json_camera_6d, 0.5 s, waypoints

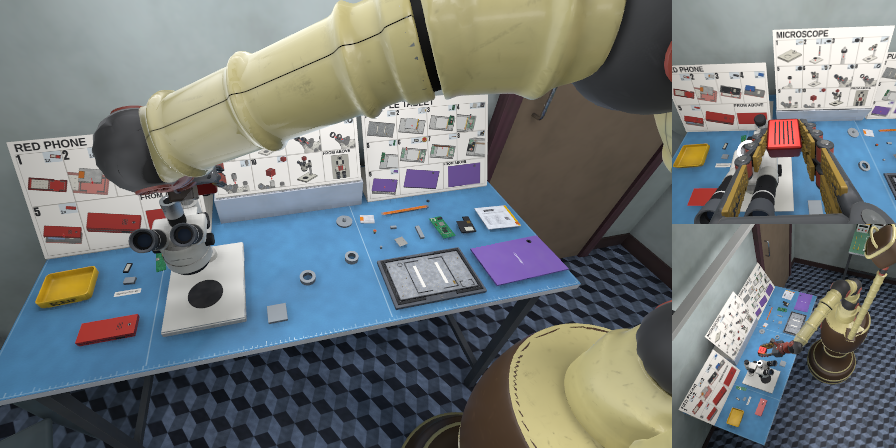R -243 -86 608, -19 -5 98, 97 -16 18, 47. Base. Camera 695, 1 -72 -69
{"arm": {"position": [-0.243, -0.086, 0.608], "rotation": [-0.148, -0.986, -0.079, 0.971, -0.160, 0.176], "gripper": 0.047}, "base": [0.000, 0.000, 0.000]}

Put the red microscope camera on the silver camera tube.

{"arm": {"position": [-0.307, -0.087, 0.580], "rotation": [-0.134, -0.988, -0.083, 0.975, -0.146, 0.165], "gripper": 0.038}, "base": [0.000, 0.000, 0.000]}
